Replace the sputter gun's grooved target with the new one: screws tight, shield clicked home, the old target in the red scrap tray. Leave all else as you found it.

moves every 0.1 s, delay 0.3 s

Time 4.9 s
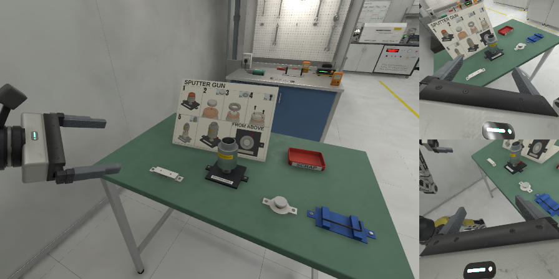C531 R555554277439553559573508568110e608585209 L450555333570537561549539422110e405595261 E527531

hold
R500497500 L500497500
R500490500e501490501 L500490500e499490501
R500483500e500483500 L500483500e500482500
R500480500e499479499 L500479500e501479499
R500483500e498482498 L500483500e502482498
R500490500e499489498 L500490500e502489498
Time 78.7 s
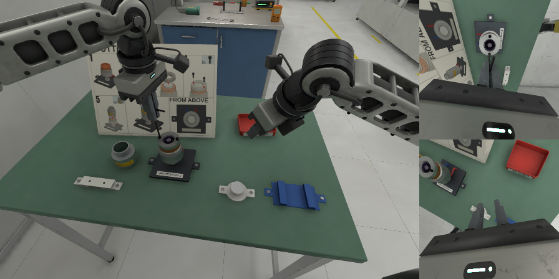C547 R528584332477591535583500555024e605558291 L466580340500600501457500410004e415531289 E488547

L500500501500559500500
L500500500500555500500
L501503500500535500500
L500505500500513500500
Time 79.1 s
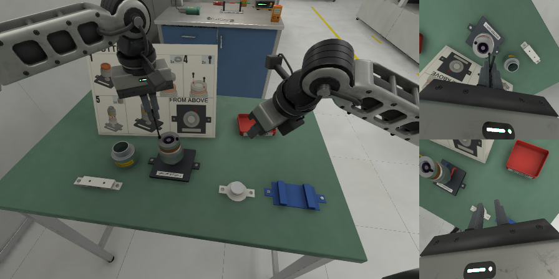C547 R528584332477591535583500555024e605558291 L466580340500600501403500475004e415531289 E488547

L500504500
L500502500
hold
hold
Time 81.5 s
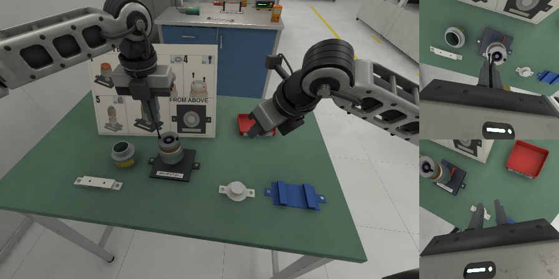C547 R528584332477591535583500555024e605558291 L466581340500600499600500508004e416533289 E488547

L500500501501440500500
L500500501500439500500
L500500501500439500500
L500499501500445500500
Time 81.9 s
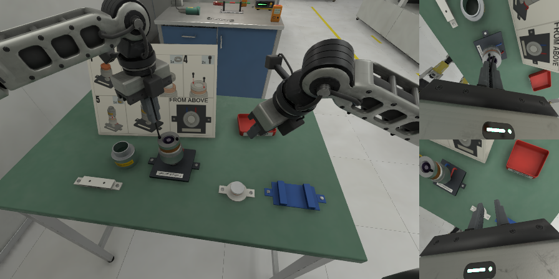C547 R528584332477591535583500555024e605558291 L466581340501600499556500583004e415533289 E488547

L500497500
L500494500501502500500
L500494500501531500500
L500498500500550501500
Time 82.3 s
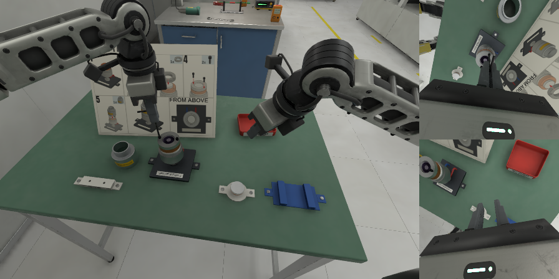C547 R528584332477591535583500555024e605558291 L466581340501600500482501598004e415534289 E488547

L500501500500558501500
L500500500500559500500
L500500499500559500500
L500500500500559500500
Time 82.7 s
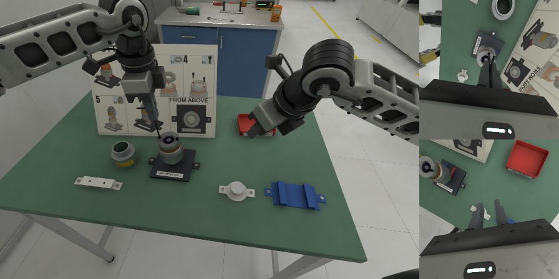C547 R528584332477591536583500555024e605558291 L466579341501600500507500600004e415533289 E488547

L500500500500560500500
L500500500500560500500
L500500500500559500500
L500500500500559500500
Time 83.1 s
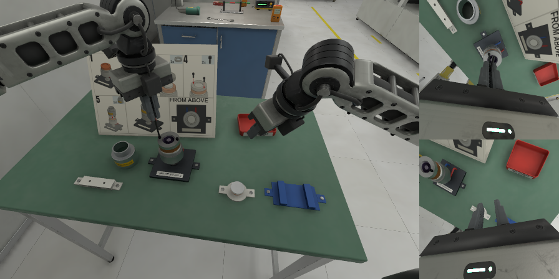C547 R528584332477591535583500555024e605558291 L466579340501600499574500567004e416532289 E488547

L500500500500559500500
L500500500500559500500
L500500500500559500500
L500500500500560500500
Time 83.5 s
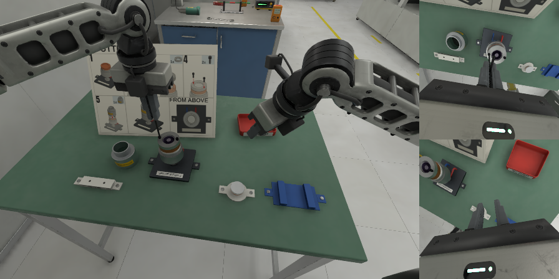C547 R528584332477591535583500555024e605558291 L466579340500600499597500475004e416532290 E488547

L500500500500560500500
L500500500500559500500
L500500500500559500500
L500500500500559500500
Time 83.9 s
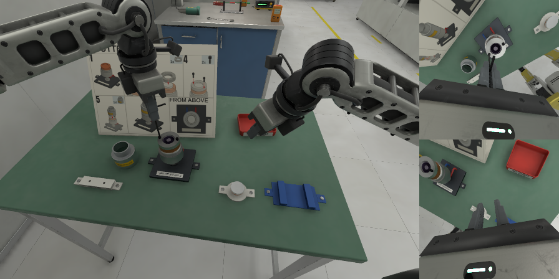C547 R528584332477591535583500555024e605558291 L466579340499600499552500415004e416531290 E488547

L500500500500559500500
L500500500500559500500
L500500500500559500500
L500500500500559500500
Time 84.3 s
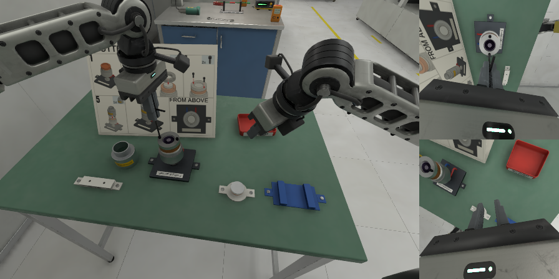C547 R528584332477591535583500555024e605558291 L466579340499600501457500410004e415531289 E488547

L500500500500560501500
L500500500500556501500
L500503500500535500500
L500505500
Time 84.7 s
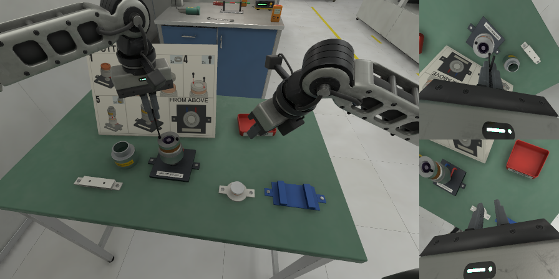C547 R528584332477591535583500555024e605558291 L466579340500600501403501475004e415531289 E488547

L500504500500502500500
hold
L500500500
hold
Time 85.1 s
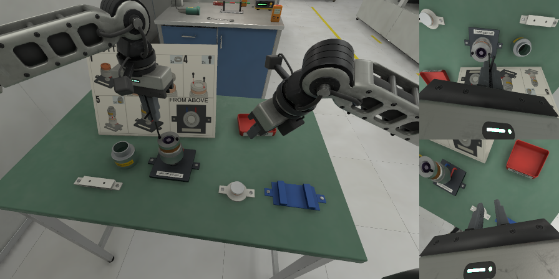C547 R528584332477591535583500555024e605558291 L466580340500600501404500528004e415531289 E488547

L500500500500496500500
L500500500500476500500
L500500500500454500500
L500500500500444500500
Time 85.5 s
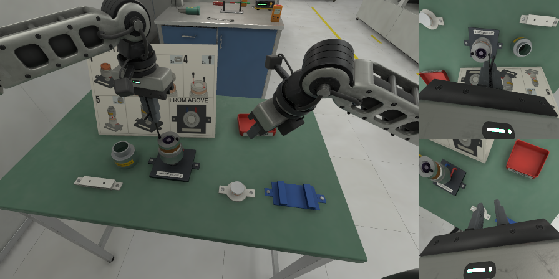C547 R528584332477591535583500555024e605558291 L466581340500600501404500528004e415532289 E488547

L500500500500442500500
L500500500500441499500
L500500500500441499500
L500500500500442500500
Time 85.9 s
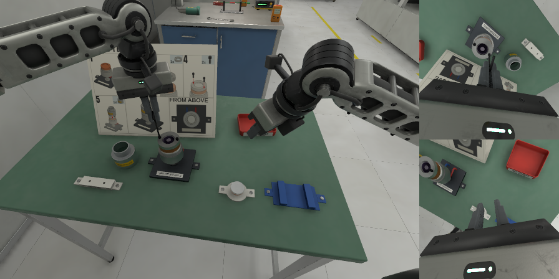C547 R528584332477591535583500555024e605558291 L466581340499600501407500463004e415532289 E488547

L500500500500442500500
L500500500501441500500
L500500500501441500500
L501500500500442500500
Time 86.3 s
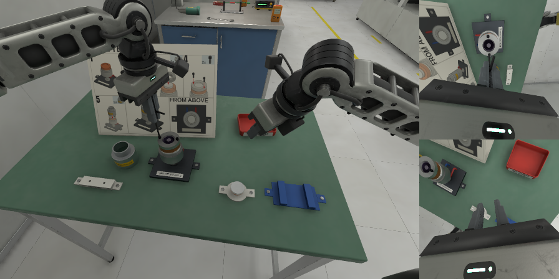C547 R528584332477591535583500555024e605558291 L466581340499600500468500405004e416532289 E488547

L501500500500442500500
L501500500501441500500
L500500500501441499500
L500500501501442499500
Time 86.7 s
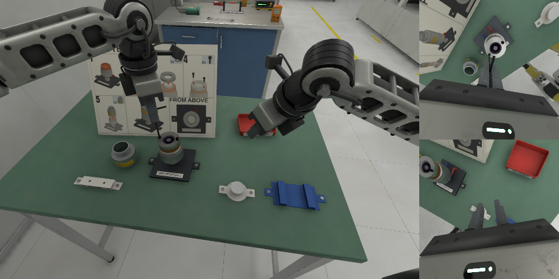C547 R528584332477591535583500555024e605558291 L466581340499600499542500409004e416532290 E488547

L501500501500442500500
L501500501500441500500
L501500501501441500500
L500500501501442500500
